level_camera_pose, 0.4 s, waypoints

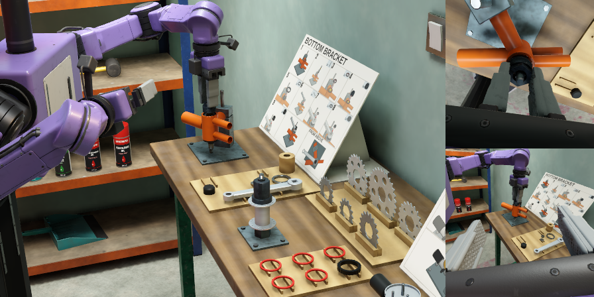R -196 430 1305, 26 7 96, 93 -29 -23, 94. L -59 619 1812, 0 100 0, 51 0 -86, 27. Camera 1645, -1 38 92, 100 4 0
R451607576526507596593471477094 L485655703500600500551500414027

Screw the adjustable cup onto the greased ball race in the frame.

L485656703500600500600500496000
